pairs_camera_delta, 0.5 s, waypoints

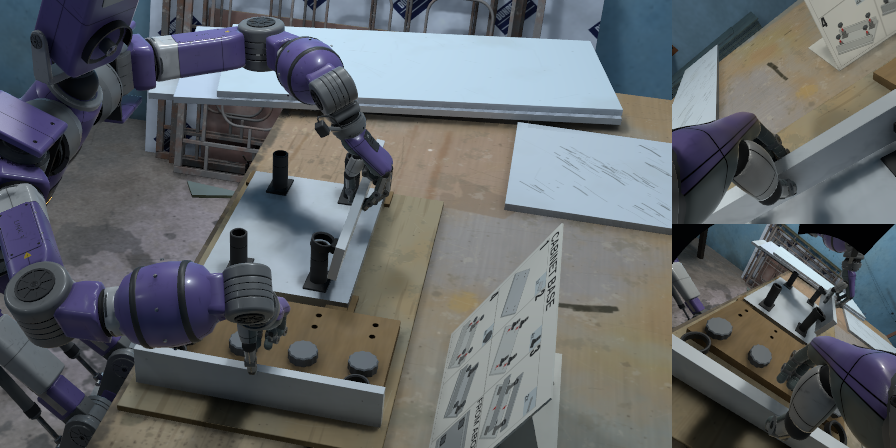R -120 198 1606, -5 83 55, 21 -53 82, 43, tips 15 17 124, 24 75 125, 6 76 125, -10 40 66. L 47 -46 1974, -24 79 56, -96 -29 1, 11, tips 14 -32 125, 24 -58 126, 6 -59 125, -10 -43 56. Base. Camera 1941, 5 -84 -55

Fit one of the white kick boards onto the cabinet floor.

R: position x=+0 y=+0 z=+0 grip=+1 thumb thumb_x=+0 thumb_y=+0 thumb_z=+0 middle middle_x=+1 middle_y=+0 middle_z=+0 ring ring_x=+0 ring_y=+0 ring_z=-1 | L: position x=-6 y=-1 z=+1 rotation rx=-0.7 ry=+1.6 rz=-2.5 grip=-11 thumb thumb_x=+3 thumb_y=-23 thumb_z=-8 index index_x=-3 index_y=+14 index_z=-6 middle middle_x=+0 middle_y=+10 middle_z=-5 ring ring_x=+0 ring_y=+1 ring_z=+1 | base forward=+0 left=+0 turn_left=+0.0
